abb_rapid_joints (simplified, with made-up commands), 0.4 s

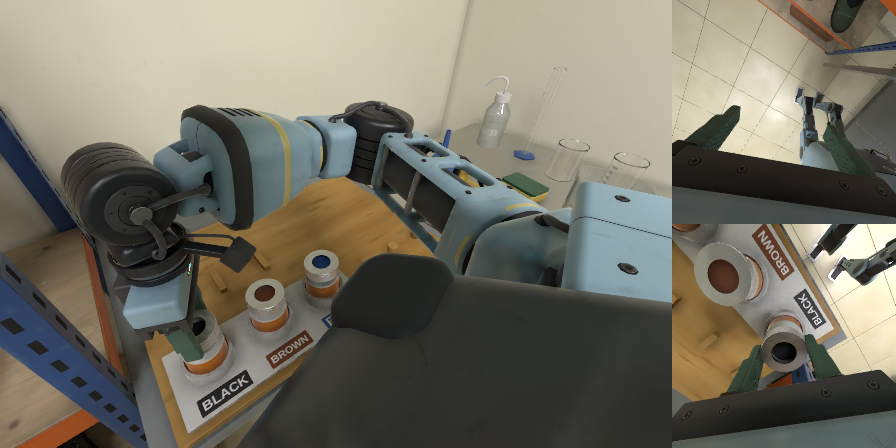R joints 110 40 -80 119 -87 99 31, 412 -152 99, 0 0 -100, -75 67 0, 54. L joints 44 126 13 130 -41 92 -142, 262 345 293, 0 0 -100, 0 -100 0, 110. Torso joints 442. Base. Head -56 40. Camera 141 -71 454, 43 -64 -64, -83 -55 0
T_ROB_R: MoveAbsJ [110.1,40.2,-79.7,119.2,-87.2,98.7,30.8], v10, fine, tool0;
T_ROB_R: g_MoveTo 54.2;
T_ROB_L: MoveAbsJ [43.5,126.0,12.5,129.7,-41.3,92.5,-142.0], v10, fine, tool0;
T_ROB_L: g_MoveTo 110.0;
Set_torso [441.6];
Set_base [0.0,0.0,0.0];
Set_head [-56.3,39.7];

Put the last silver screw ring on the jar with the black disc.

T_ROB_R: MoveAbsJ [110.1,40.3,-79.7,119.4,-87.2,98.7,30.9], v10, fine, tool0;
T_ROB_R: g_MoveTo 65.2;
Set_base [-0.1,0.0,0.0];
